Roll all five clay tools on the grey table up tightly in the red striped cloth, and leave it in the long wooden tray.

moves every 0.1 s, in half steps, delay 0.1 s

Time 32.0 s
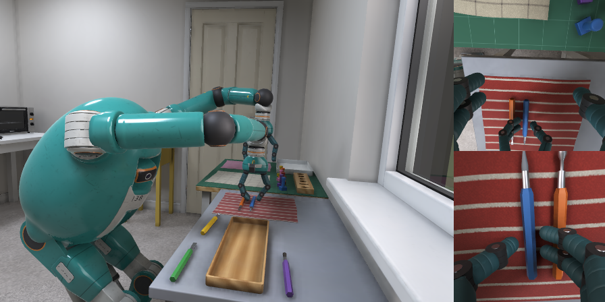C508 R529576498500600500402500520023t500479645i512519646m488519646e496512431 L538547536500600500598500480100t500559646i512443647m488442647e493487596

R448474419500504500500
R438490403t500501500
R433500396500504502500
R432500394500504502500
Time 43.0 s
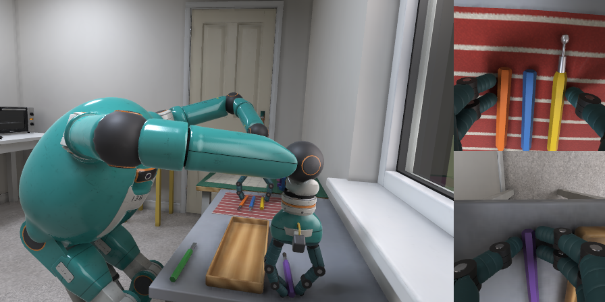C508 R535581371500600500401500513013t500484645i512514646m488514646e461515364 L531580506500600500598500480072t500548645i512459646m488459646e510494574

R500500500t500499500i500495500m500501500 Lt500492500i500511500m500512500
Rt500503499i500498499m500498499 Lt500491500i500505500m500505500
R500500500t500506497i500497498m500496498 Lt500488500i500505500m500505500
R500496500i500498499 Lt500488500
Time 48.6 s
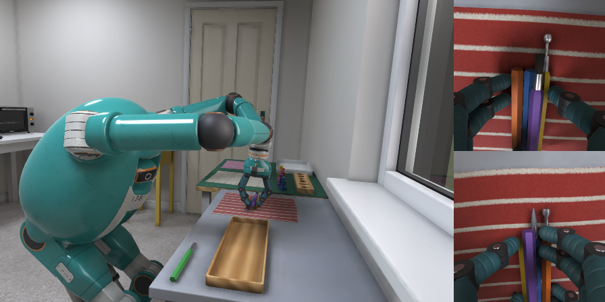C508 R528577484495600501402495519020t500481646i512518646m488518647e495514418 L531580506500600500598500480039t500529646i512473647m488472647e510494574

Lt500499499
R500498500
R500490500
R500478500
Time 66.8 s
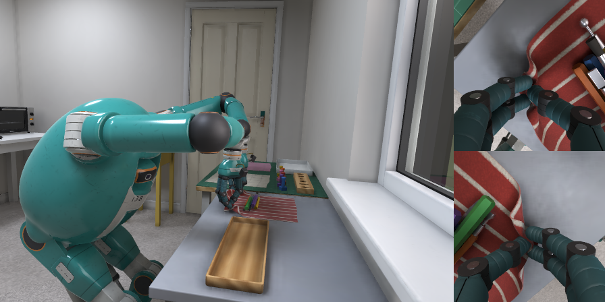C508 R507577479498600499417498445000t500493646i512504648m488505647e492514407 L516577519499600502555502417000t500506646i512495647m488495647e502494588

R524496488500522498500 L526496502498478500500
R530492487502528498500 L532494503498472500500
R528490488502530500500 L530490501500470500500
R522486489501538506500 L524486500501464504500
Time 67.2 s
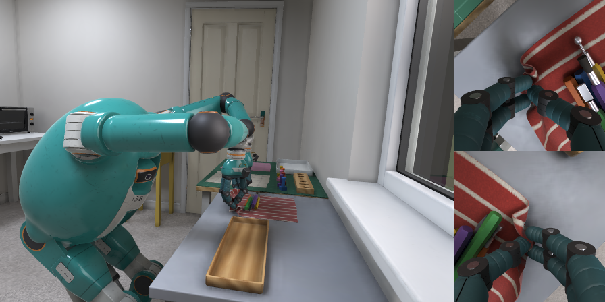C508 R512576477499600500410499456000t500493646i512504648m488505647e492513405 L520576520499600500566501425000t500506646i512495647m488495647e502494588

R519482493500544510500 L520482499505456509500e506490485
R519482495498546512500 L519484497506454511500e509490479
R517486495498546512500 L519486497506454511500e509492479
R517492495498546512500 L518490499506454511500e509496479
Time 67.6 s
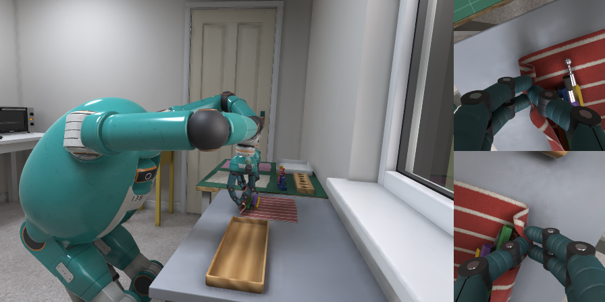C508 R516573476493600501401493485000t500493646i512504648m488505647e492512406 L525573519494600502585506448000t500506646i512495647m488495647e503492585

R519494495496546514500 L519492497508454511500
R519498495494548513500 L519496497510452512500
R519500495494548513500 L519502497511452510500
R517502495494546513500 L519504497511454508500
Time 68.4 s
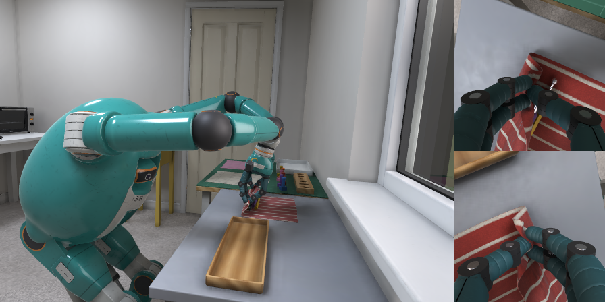C508 R524572474476597505418476553000t500493646i512504648m488505647e494513411 L532572517475597505596523517000t500506646i512495647m488494647e509493576

R503502496496510501500 L504502503504490501500
hold
hold
hold
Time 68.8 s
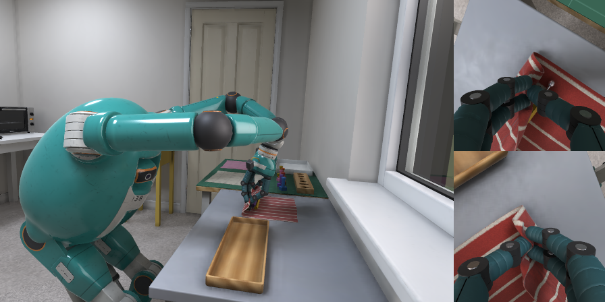C508 R525572474473596506426475563000t500493646i512504648m488505647e494513412 L533572517473596505592524530000t500506646i512495647m488494647e509493574

hold
hold
hold
hold
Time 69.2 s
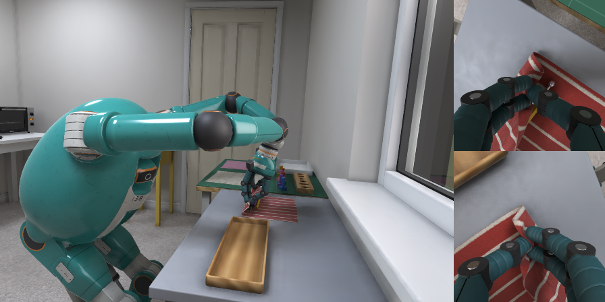C508 R525572474473596506426475563000t500493646i512504648m488505647e494513412 L534572517473596505592524530000t500506646i512495647m488494647e509493574

hold
hold
hold
hold
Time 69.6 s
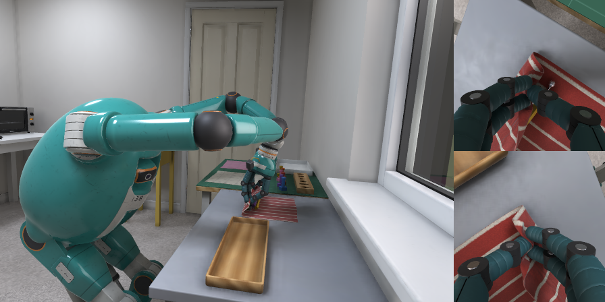C508 R525572474473596506426475563000t500493646i512504648m488505647e494513412 L534572517473596505592524530000t500506646i512495647m488494647e509493574

Rt500511494i500491495m500492496 Lt500490495i500508496m500508496
Rt500499497i500503498m500503498 Lt500502498i500497498m500497498
Rt500487499i500515499m500515499 Lt500514500i500486500m500487499
Rt500483500i500518500m500517500 L500500502t500518500i500483500m500485499
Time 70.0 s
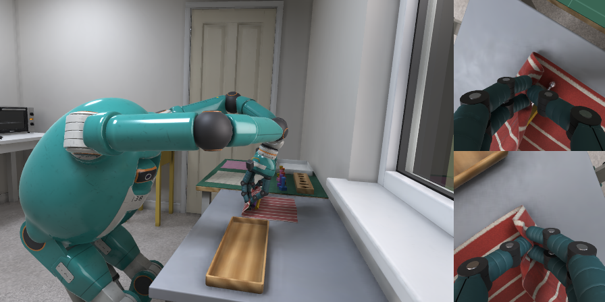C508 R525572474473596506426476563000t500493645i512505647m488506647e494513412 L534572517473596505592524530000t500506645i512494646m488492647e509493574

Rt500485501i500516500m500515501 Lt500515501m500487501
Ri500508500
Rt500498500m500503500 Lm500497500
hold
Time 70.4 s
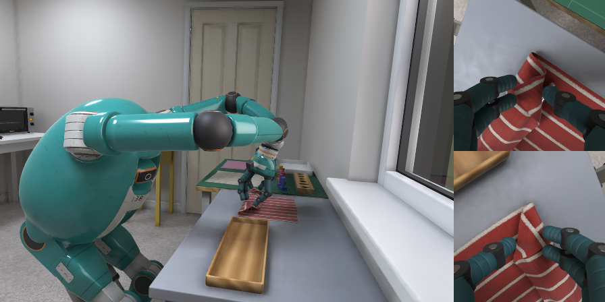C508 R525572474473596505426476563030t500476645i512523646m488523647e494513412 L534572518473596506592524529029t500524646i512478646m488478647e509493574

hold
hold
hold
hold
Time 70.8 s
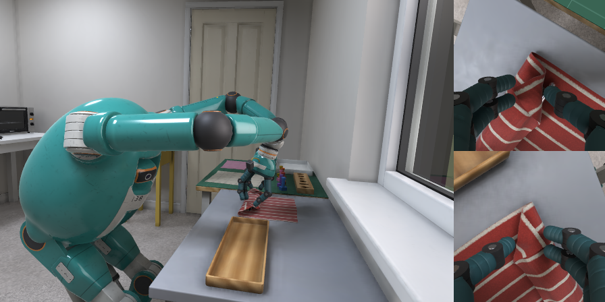C508 R525572474473596505426476563030t500476645i512523646m488523647e494513412 L533572518473596506593524529030t500524646i512477647m488477646e509493574

R500490498 L502490502
R501474492 L505474507e494484501
R520472487499506496500 L523474506499496496500
R547486485496514489500 L549488500498486490500
R567504484494518485500 L570504493499480484500
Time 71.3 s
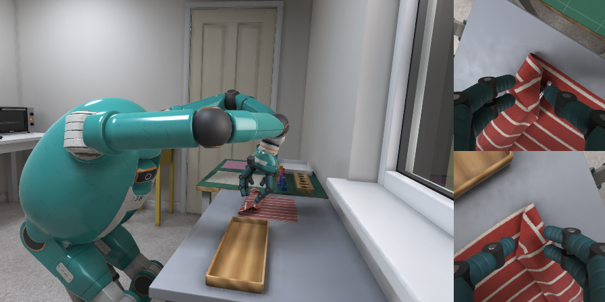C508 R528567472476597506427478565030t500476645i512523646m488523647e494510412 L537568518475597504592522532030t500524646i512477647m488477646e509491574

R575512484495520483500 L577510490499478482500
R575512484495522481500 L577512488499478480500
R575512485493522479500 L577514490499478480500
R569512487493520481500 L570514491499480482500
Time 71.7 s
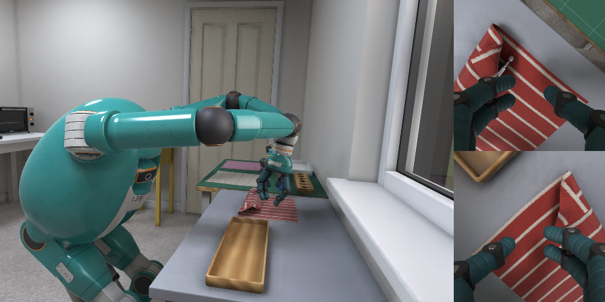C508 R544570468489599504436490576030t500476645i512523646m488523647e495511417 L554570516488599501588510546030t500524646i512477647m488477646e511494569

R558510489494518485500 L560510491499484484500
R540506492498512490500 L539506494500490488500
L517504497
R502502498
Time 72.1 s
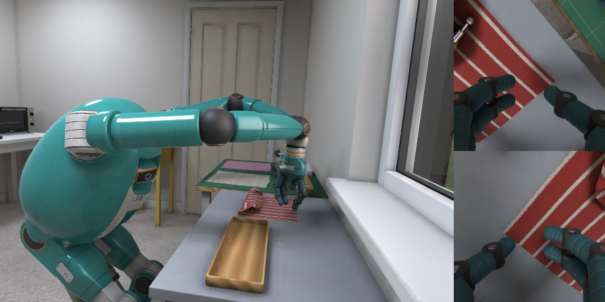C508 R555572466499600502445498583030t500476645i512523646m488523647e495512421 L565572515498600499583502555030t500524646i512477647m488477646e513496565

hold
hold
R500508500 L498506498
R498520500 L497520493
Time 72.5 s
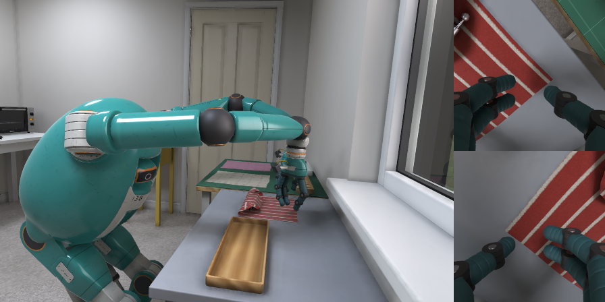C508 R555572466499600502444498583030t500476645i512523646m488523647e495512421 L565572515498600499584502555030t500524646i512477647m488477646e513496565

R498530500 L497530491e504504488
R498530498 L499530494e503506492
R498528498 L499526496
R500524500 L498526498
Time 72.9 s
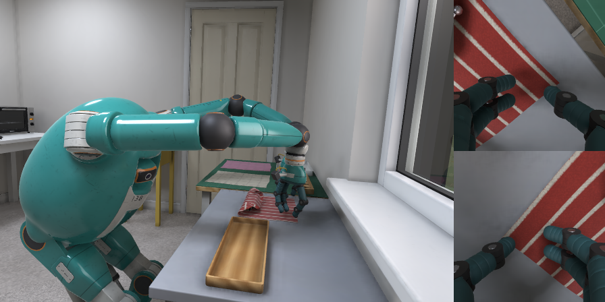C508 R555578466499600502444498583030t500476645i512523646m488523647e496514420 L565578513498600499584502555030t500524646i512477647m488477646e514497564

R500518502 L500520500
R500508500 L500508500
hold
hold
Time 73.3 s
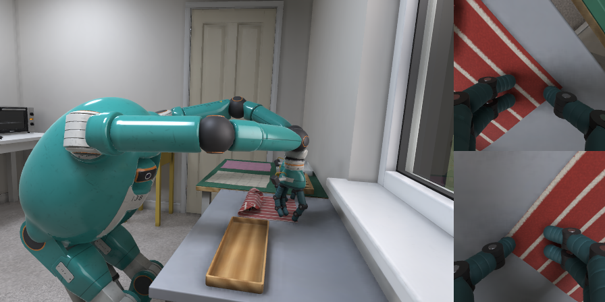C508 R555581466499600502444498583030t500476645i512523646m488523647e496516420 L565580513499600499584501555030t500524645i512477647m488477646e514499564

Rm500499500 Li500501500
R497504504t500504500i500496500m500495500 L496504497t500496500i500505500m500505500
R497504508 L494504497
R495504507t500504500i500495500m500495500 L493506495t500496500i500505500
R494506509t500504500i500495500m500495500 L491506494t500496500i500505500m500505500
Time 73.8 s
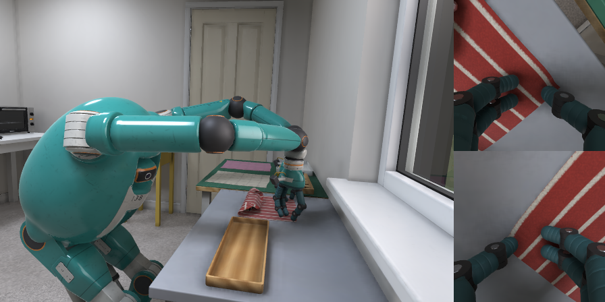C508 R554581467499600501445498583023t500480645i512520646m488519647e496516420 L564580512499600499584501555023t500521645i512481647m488481646e514498564

R494506509t500504500i500496500m500495500 L491506494t500496500i500505500
R494508509i500495500m500495500 L490508496i500505500m500504500
R494508509t500503501i500496500m500495500 L490508496t500497501i500505500m500504500
R494506509t500503501i500496500m500496500 L490506496t500497501i500504500m500504500
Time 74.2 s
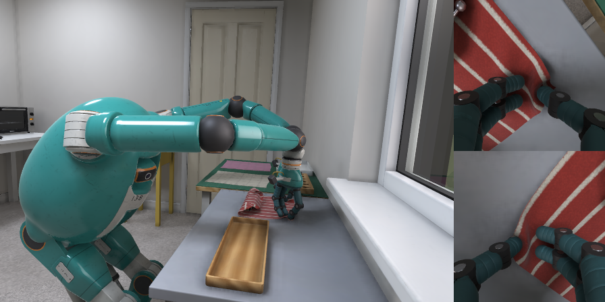C508 R553581468499600502445498583012t500484645i512514646m488513646e496516421 L562581511499600499584501555013t500517645i512488646m488486646e514498564

R495506507t500503500i500496500m500496500 L492506497t500497501i500504501m500504501
R497508506t500504500i500496500m500496500 Lt500496500i500504500m500504500
Ri500496500m500496500 L496508499t500496500i500505500m500505500
Rt500503501i500496500m500496500 L498508500t500496501i500505500m500505500
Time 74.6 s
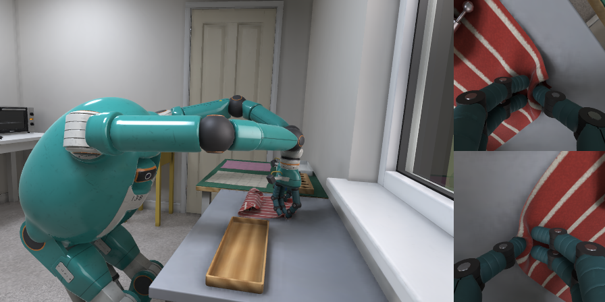C508 R552581469499600502444498583003t500489645i512510646m488508646e496516421 L561581511499600499584501555003t500512645i512492647m488491646e514497564

Rt500503501i500496500m500496500 Lt500497501i500505500m500504500
Rt500503500i500496500m500496500 Lt500496501i500505500m500505500
Rt500504500i500496500m500496500 Lt500501500m500505500
R500506500t500500501i500495500m500495500 L500508502t500498499i500502499m500501499
R498500500t500499500i500495500 L498502502t500493497i500506497m500505497
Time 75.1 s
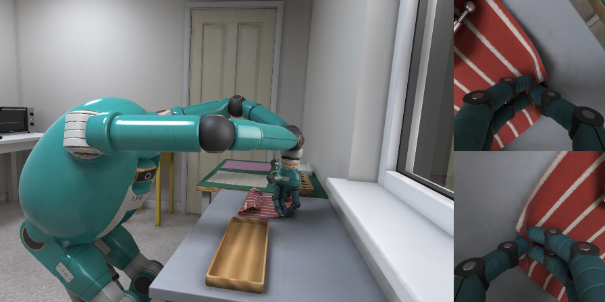C508 R552581470499600502444498583000t500492645i512505647m488505647e496516421 L561580510499600499584501555000t500510646i512496648m488495647e514497564

R494494501t500504498i500497498m500496498 L495494503t500487495i500509496m500508496
R492486501t500510496i500493496m500493496 L493486503t500485493i500512494m500511495
R494482501t500515494i500490495m500490495 L494482501
R496488501t500515493m500489494 L494488499
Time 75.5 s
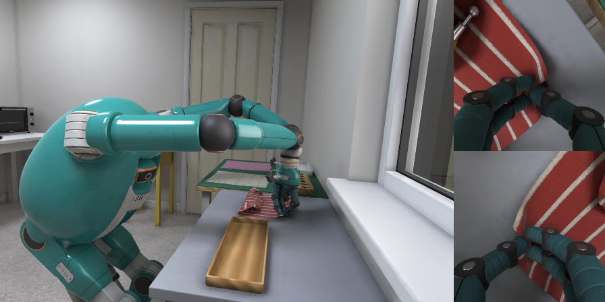C508 R551579470499600502444498583000t500491646i512504647m488504647e495514420 L560578511498600499584502555000t500509646i512496647m488496647e513496565

L498496500
hold
hold
R482486499498492500500 L483488507500506498500
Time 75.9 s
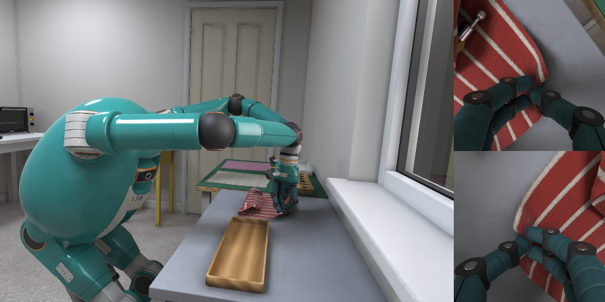C508 R551578470499600502444498583000t500492646i512504647m488504647e495514419 L559577511498600499584502555000t500509646i512496647m488496647e513496565

R464474500498484498500e492470470 L465474515500514498500
R455466501498478498500 L457464518500522498500
R455466501498476500500 L457464516500526498500
R457464503498470500500 L459462514500532498500e477472531
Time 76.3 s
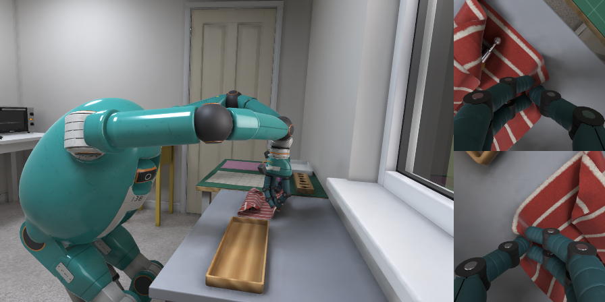C508 R542571470500600500433500574000t500492645i512504647m488504647e493508413 L551571514500600499591500542000t500509646i512496647m488496647e509491573

R457462505498462500500 L460462512502538498500
R454468507498456498500m500488495 L456466511501544496500
R452476509497452493500 L451476513501548492500
R450490510495450491500 L448490512502550490500
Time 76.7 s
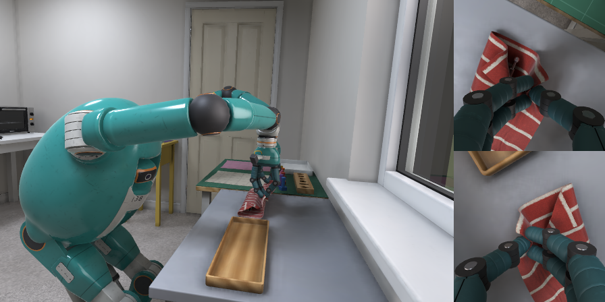C508 R534565472503600500415502553000t500492645i512504647m488504647e492504410 L543564516503600499599497516000t500508646i512496647m488496647e505487578

R450500510494450489500 L448500512502550488500
R450510508493450491500 L449512512502550488500
R452518509491450491500 L452518511502550490500e481500529
R460526508491452493500 L458526510503548492500
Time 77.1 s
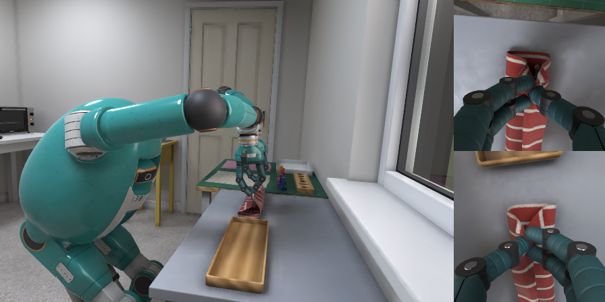C508 R523565474511599498402511518000t500492645i512504647m488504647e490502405 L532565518512599498597488478000t500508646i512496647m488496646e500487587

R467530507492456497500 L466530509505544493500
R473534504494466499500 L473536506505534497500
R479532503496476501500 L481534505504524499500
R486532502497484504500 L487534504504516501500
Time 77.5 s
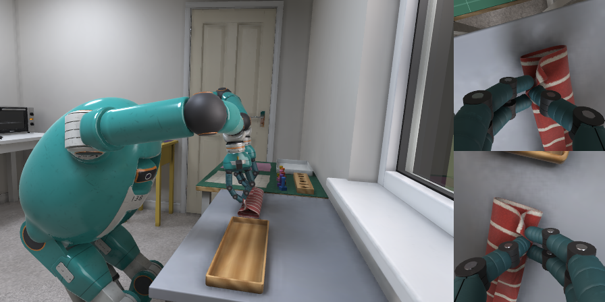C508 R516572475516599497402515488000t500492645i512504647m488504647e490504404 L525571519515599497586485451000t500508646i512496647m488496646e498488590

R490532502499490504500 L490532502502510502500
R496520501 L494520501501504504500
hold
L502500500500500500500
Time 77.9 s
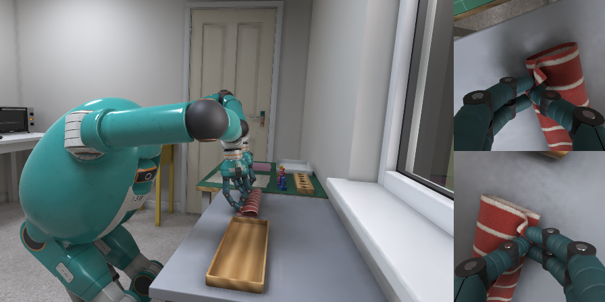C508 R514577476514599497403513481000t500492645i512504647m488504647e491507405 L523576520513599497583487445000t500508646i512496647m488496646e500491590

hold
hold
R498502500t500513494i500490495m500489495 L498500502t500487494i500511495m500509496
R496502499t500501498i500503499m500502499 L496500501t500499498i500498499m500497500
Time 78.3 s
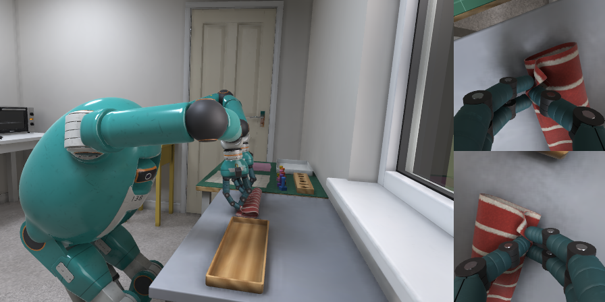C508 R514577476514599497403513482000t500492645i512504647m488504647e491507405 L523577520514599497582487445000t500508646i512496647m488496646e500491590

R492500501t500476502i500526502m500525502 L491498503t500523501i500475501m500473502
R488498502t500465501i500540500m500541500 L488498502t500535501i500460500m500462501
R485494504t500463500i500534500m500535500 L486496502t500537500
R485490504t500477498i500525498m500525498 L486492502500498500500i500474498m500476498
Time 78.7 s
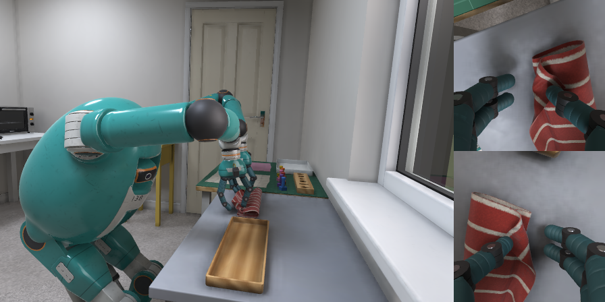C508 R512576476514599497403513482058t500461647i512536648m488536648e491507405 L520576520514599497583487445058t500539647i512464648m488464648e499491591

R492480501503512505500 L494480501499486504500
R500470500505526507500m500507499 L500468500499474508500e492482497
R508464499505530509500t500498500 L506464499498470510500
R512466498505530509500i500501500e496478501 L512466498498470510500i500499500
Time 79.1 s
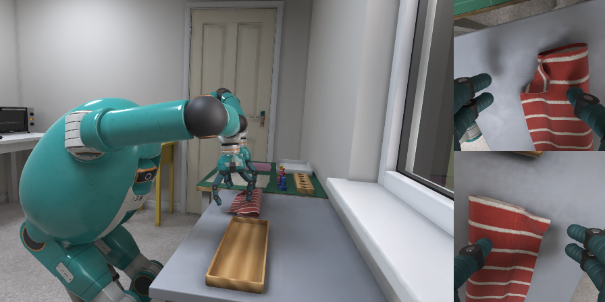C508 R511572476510599498401510494080t500451645i512549647m488548647e490505404 L520571521510599498589490456080t500549645i512451646m488452647e498489591

R519478497503524507500e498486502 L520478499499478508500m500499500
R525492494501516504500 L526492500501486506500
R528502492501510504500 L530504501501490506500
R530506492503508505500 L531506499501490504500
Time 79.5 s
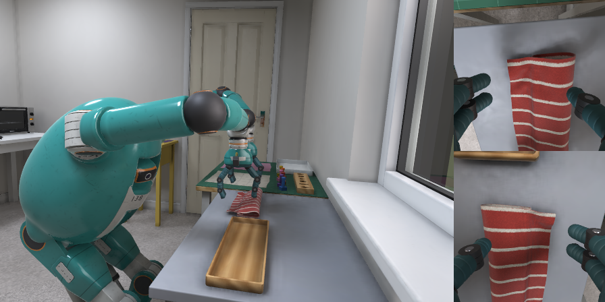C508 R516568475505600499401505510082t500450645i512549647m488549647e490503405 L525568521504600499596496471081t500550645i512451646m488451647e499487589

R527508494501508504500 L531506499501490504500
R527508494501510504500 L528508500501492504500
R527506494501510504500 L530508501499492504500
R525506494501508504500 L528506500499492504500
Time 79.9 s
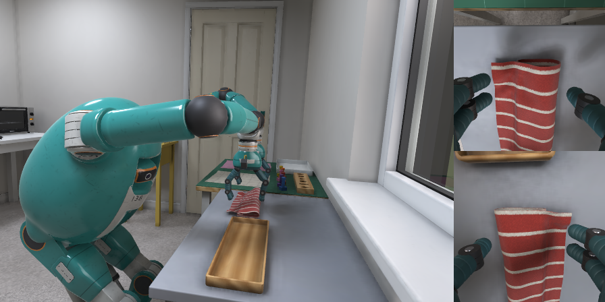C508 R521569474501600500401501517082t500450645i512549647m488549647e491505405 L531569521501600500597499477081t500550645i512451646m488451647e501488587

R517504497 L516504501500494502500
R506502499500502500500
L500500500
hold
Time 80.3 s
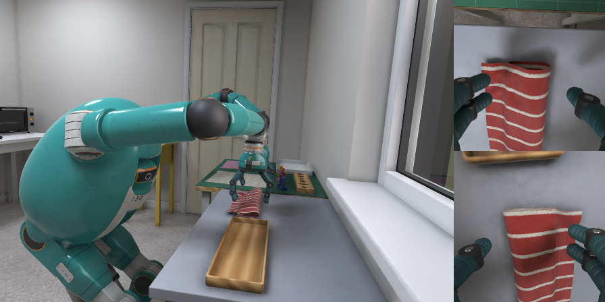C508 R524570473500600500402500520082t500450645i512549647m488549647e491506406 L534570521500600500598500480081t500550645i512451646m488451647e502489585

Rt500499500i500501500m500501500 Lt500501500i500499500m500499500
R500504500 L498504500502500502500
R500510500500500502500 L496510497t500501500
R500516500501500504500 L496514497501500504500m500499500
R500518500501500504500 L496516499
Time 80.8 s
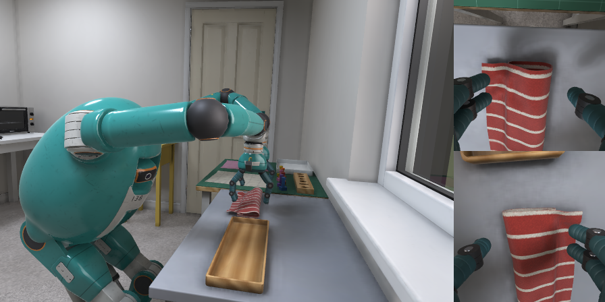C508 R524571473499600500402499520083t500449646i512550647m488549647e492508406 L533571520499600501598501480083t500550645i512450647m488451647e503490584

R502524500501500504500 L496522499500500502500
R502528502 L496530499500500502500
R500534502 L498536500
R500534500 L500536500
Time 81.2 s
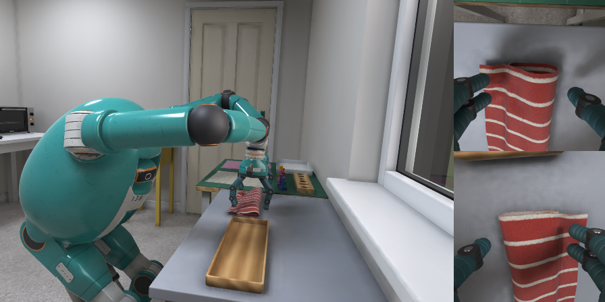C508 R524577473497600501402496520083t500449646i512550647m488549647e492511407 L532577520497600501598503480083t500551645i512450647m488450647e504492583

R500522500 L500522500
hold
hold
Rt500505500i500496500m500496500 Lt500496500i500504500m500504500
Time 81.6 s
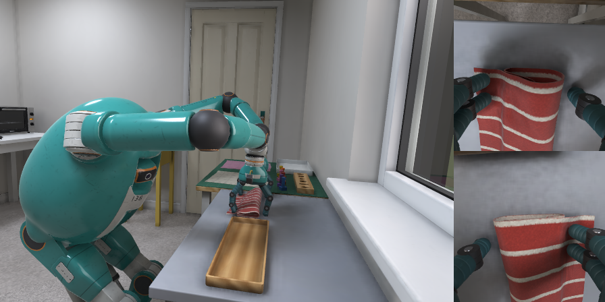C508 R524581473497600501402497520084t500449645i512550647m488549647e492513407 L532580520497600501598503480083t500551645i512450647m488450647e505493583

Rt500506500i500495500m500495500 Lt500495500i500505500m500505500
Rm500495500 Li500505500m500505500
Ri500495500m500495500 Li500505500m500505500
Ri500495500m500495500 Lt500498500i500505500m500505500
